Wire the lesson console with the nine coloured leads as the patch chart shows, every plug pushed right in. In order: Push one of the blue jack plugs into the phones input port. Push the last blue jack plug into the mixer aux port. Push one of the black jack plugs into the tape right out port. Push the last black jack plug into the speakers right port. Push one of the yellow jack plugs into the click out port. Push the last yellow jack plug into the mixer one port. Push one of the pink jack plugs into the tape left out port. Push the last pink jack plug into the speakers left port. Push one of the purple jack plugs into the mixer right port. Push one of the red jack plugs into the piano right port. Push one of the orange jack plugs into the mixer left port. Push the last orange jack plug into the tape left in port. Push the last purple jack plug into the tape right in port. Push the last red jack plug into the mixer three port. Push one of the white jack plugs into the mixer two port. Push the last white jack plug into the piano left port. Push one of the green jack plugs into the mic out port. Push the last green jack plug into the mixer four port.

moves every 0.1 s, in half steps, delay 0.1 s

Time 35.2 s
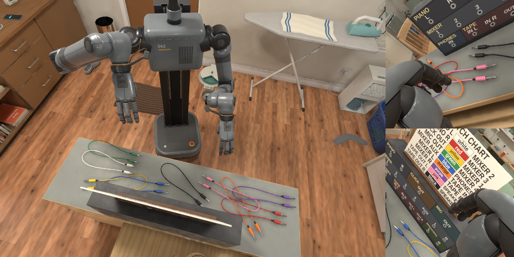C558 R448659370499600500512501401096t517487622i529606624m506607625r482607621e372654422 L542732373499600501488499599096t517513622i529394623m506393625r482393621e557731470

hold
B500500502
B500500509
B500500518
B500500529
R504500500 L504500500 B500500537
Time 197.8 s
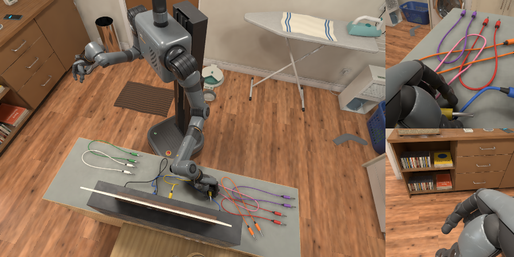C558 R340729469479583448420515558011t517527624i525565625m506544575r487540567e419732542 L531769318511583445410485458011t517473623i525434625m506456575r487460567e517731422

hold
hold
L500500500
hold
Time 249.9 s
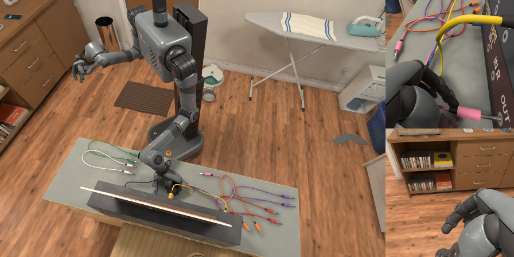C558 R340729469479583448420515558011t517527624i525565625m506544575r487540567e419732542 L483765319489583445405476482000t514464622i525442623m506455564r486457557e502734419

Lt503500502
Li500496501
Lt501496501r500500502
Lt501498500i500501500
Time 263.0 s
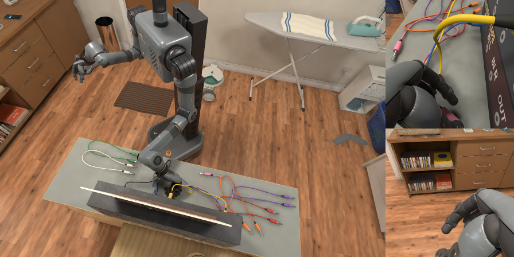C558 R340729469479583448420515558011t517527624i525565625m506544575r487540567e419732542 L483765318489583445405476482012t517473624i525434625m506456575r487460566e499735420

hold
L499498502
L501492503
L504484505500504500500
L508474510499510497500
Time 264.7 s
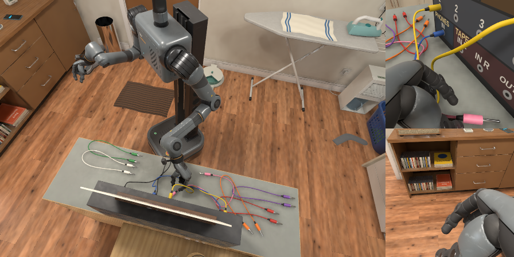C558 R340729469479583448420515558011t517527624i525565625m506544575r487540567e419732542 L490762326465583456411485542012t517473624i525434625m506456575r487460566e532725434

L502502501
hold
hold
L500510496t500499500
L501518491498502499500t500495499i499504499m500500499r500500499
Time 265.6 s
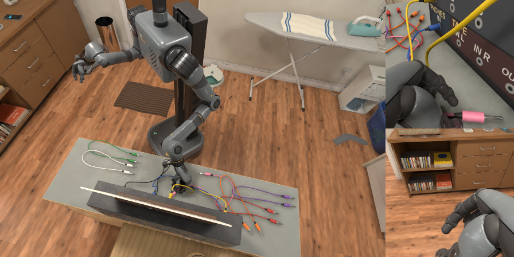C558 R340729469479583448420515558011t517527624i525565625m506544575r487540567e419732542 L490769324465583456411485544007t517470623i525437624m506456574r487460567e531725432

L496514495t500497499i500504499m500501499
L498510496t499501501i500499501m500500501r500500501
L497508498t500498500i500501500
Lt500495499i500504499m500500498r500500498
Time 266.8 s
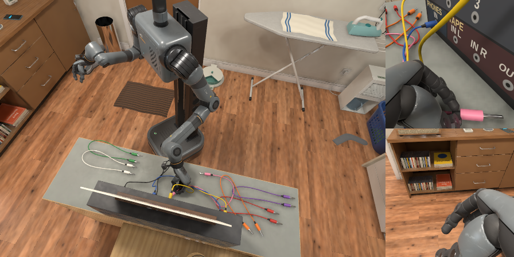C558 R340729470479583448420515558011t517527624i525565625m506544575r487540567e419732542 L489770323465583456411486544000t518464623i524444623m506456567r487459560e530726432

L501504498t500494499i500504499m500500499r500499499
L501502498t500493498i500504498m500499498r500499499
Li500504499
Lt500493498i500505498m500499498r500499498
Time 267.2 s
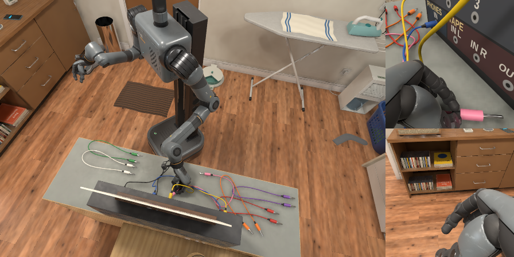C558 R340729469479583448420515558011t517527624i525565625m506544575r487540567e419732542 L489770323465583456411486544000t518463622i524445623m506455566r487458558e530726432

hold
Lm500500499
L503500499t499497500i500501500
Lt499497499m500501501r500501502
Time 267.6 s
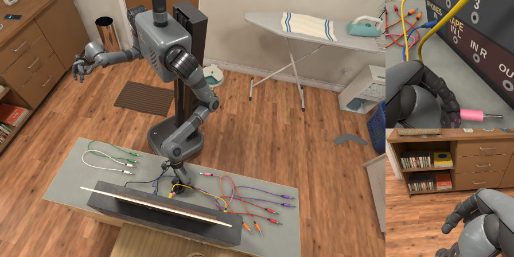C558 R340729469479583448420515558011t517527624i525565625m506544575r487540567e419732542 L489770323465583456411486544000t518463623i524445623m506455564r486457557e530726432

Li500502500m500501502
Lt500496499i500503499m500501503r500501502
Lt500496499i500504499
L500498500i500503499m500499500e507496497
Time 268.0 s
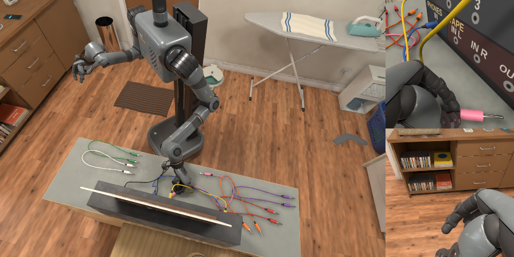C558 R340729469479583448420515558011t517527624i525565625m506544575r487540567e419732542 L489770323465583456411486544000t517462623i524445624m506456567r487458559e530726432

L499490502m500500499
L497484501500496500500t500497499
L496484502500488500500t500499500i500501500
L493486503499478502500i500501500m500500501
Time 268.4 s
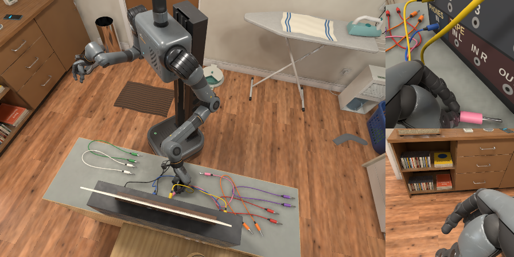C558 R340729469479583448420515558011t517527624i525565625m506544575r487540567e419732542 L489768323467583455409486540000t517460622i524447623m506456566r487459559e529726431

L491488503499472502500t500503502i500497502m500500509r500501508
L493494503500480500500t500499501i500501501
Lt500498501i500502501
Lt500496500i500505500
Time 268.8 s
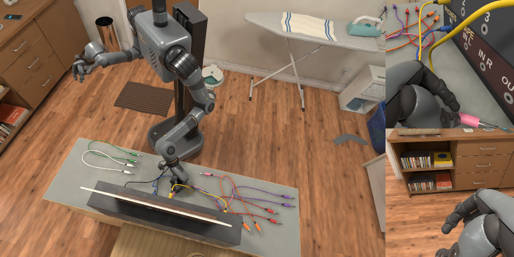C558 R340729469479583448420515558011t517527624i525565625m506544575r487540567e419732542 L488766323473583451405486528000t517461624i524446625m506456575r487460567e524729430

L502498501t500501500i500501500
L502494501500504500500t500505500i500496500
L502488501503510499500t500510500i501490500
L503482502505518496500t500511500i501483501
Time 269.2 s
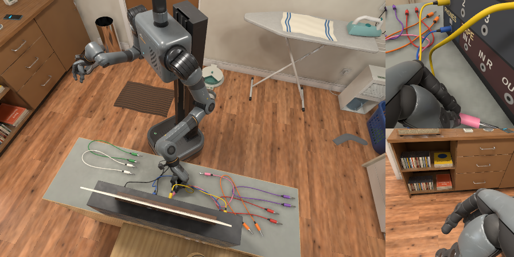C558 R340729469479583448420515558011t517527624i525565625m506544575r487540567e419732542 L488765324472583452406486531000t517465624i524445626m506456575r487460567e525728430

L505480503506524494500i501489499
L508486503506526494500
L507492500505522496500
L504498498504516498500
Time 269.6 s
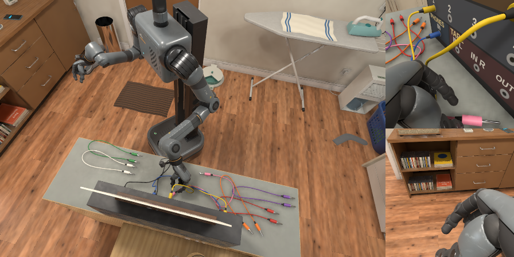C558 R340729469479583448420515558011t517527624i525565625m506544575r487540567e419732542 L489762324467586461412487546011t517473624i525435625m506456575r487460567e531725430

L503504499503510499500
hold
hold
hold
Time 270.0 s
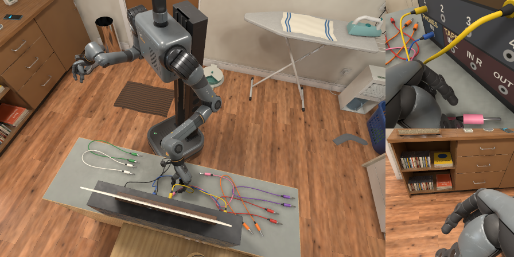C558 R340729469479583448420515558011t517527624i525565625m506544575r487540567e419732542 L490762324466586463414487550011t517473624i525434625m506456575r487460567e532724430

L494508494t500497500i500502500
L490516489500502500500t501493499i500506499m500500499r500500499
L487522487501504498500t500498500i500502500m500501500r500501500e499500483
L485526486501506498500m500500501
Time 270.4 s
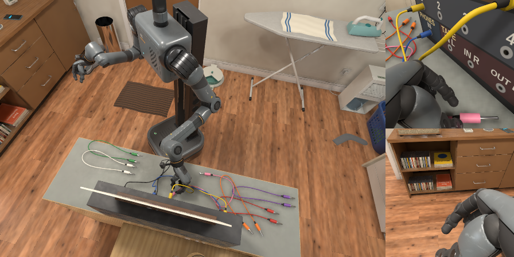C558 R340729469479583448420515558011t517527624i525565625m506544575r487540567e419732542 L488765322466587464415487551005t517469623i525438625m506456574r487460567e532725428

L487526487500504500500m500500501
L494522491
L496514495r500499500
L497510498
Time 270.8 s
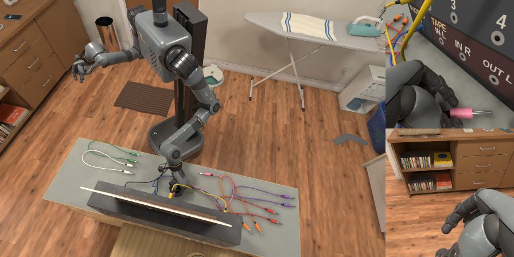C558 R340729469479583448420515558011t517527624i525565625m506544575r487540567e419732542 L486770320465587465416487552007t517470624i525437625m506456575r487460567e530726426

L498506499
hold
hold
Lt500496500i500503500
Lt500494500i500505500
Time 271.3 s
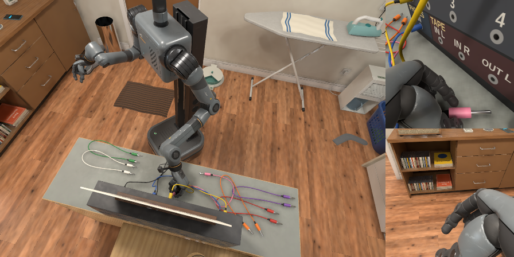C558 R340729469479583448420515558011t517527624i525565625m506544575r487540567e419731542 L486770320465587464416487552007t517470624i525437625m506456575r487459567e530726426

Li499506500
Lt500493500i500506500
Lt500495499i500503499m500500499
Lt500492497i499506497m500500498r500500498
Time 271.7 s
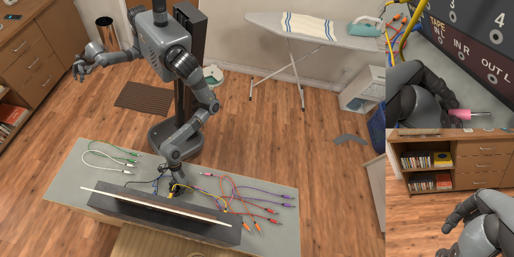C558 R340729470479583448420515558011t517527624i525565625m506544575r487540567e419731542 L486770320465587465416487552003t517468625i524442626m506456575r487459567e530726426

Lt501488496i499509496m500500497r500500497
Lt501487496i499510496m500500497r500500497
L501506498m500500497r500500497
Lt501487496m500500497r500500497
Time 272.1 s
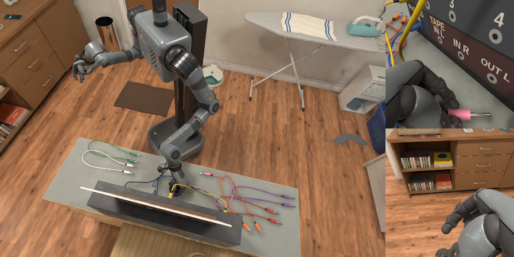C558 R340729470479583448420515558011t517527624i525565625m506544575r487540567e419732542 L485770320464587465416487552002t517468624i524443625m506456572r487459564e530726426

Lm500500497r500500497
Lm500500497r500500497
hold
Lt502486496i499510496m500500497r500499497
Lt502485496i499511496m500500497
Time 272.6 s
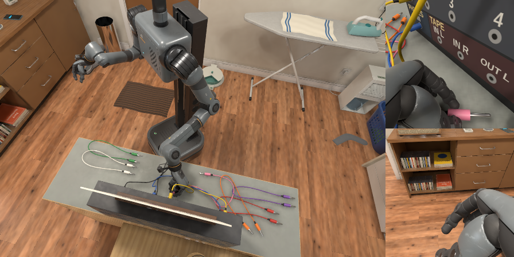C558 R340729469479583448420515558011t517527624i525565625m506544575r487540567e419732542 L485770320464587465416487552001t516467624i524443624m506456568r487459560e530726426

L503504499m500500497r500499498
Lt502485495m500499498r500499498
L503502499i499512495m500499498r500499499
hold
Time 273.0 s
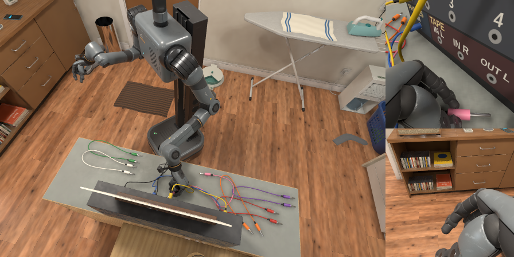C558 R340729469479583448420515558011t517527624i525565625m506544575r487540567e419732542 L485770320465587465416487552001t516466624i524442625m506455564r487458557e530726426

hold
hold
L502500501
hold
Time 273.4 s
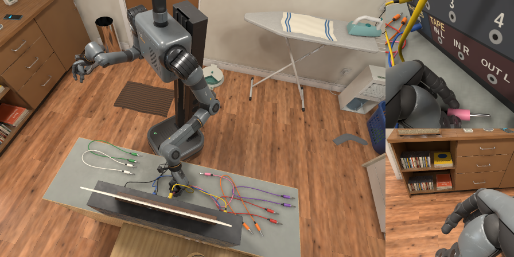C558 R340729469479583448420515558011t517527624i525565625m506544575r487540567e419732542 L486770320465587465416487552001t516466624i524443624m506455563r486457557e530726426

L502496501t503487496i499510496
L505488503500496500500t503492498i499506498
L504480505500492500500t503493498i499505498m500500501
L500480507500484500500m500500502r500500501
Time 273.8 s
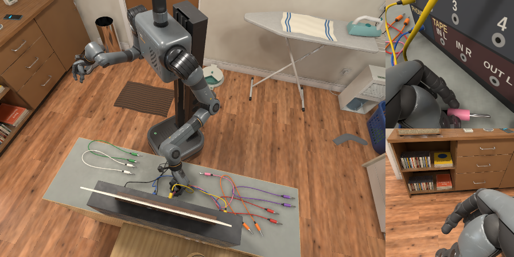C558 R340729469479583448420515558011t517527624i525565625m506544575r487540567e419732542 L487768321466587464414487550002t516466624i525442625m506455563r486457557e530726427

L497484505500474500500
L495488504500466500500i499507498r500501502e463518488
L492490502500462500500e456518484
L491492503500462500500i499508498e450518482
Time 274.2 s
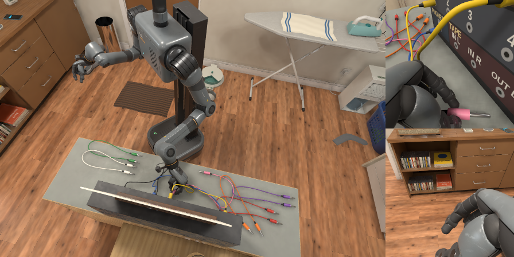C558 R340729469479583448420515558011t517527624i525565625m506544575r487540567e419732542 L486765322475587457405487529002t516466623i525441625m506455565r487458558e522729425

L491492503500462500500t503492498i499509497r500499499e448518481
L493492503500464500500t502493498i499508497m500500499e451514480
L493492503500466500500e455510481
L494496501500474500500i499507498m500501500
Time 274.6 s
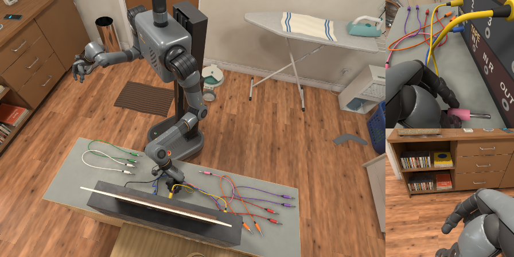C558 R340729469479583448420515558011t517527624i525565625m506544575r487540567e419731542 L484763322487587452401487503002t516466623i525442625m506455564r486457558e512732421

L497498501500484500500t503493499r500501501
L499498502m500500501
L499498502500498500500
hold
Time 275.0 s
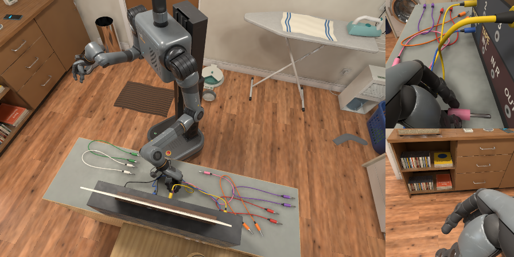C558 R340729469479583448420515558011t517527624i525565625m506544575r487540567e419731542 L484763322491587451401487495002t517466624i525441625m506456565r487458558e509733419

hold
L498502492500494500500
L495502485497486501500
L492500478497482501500
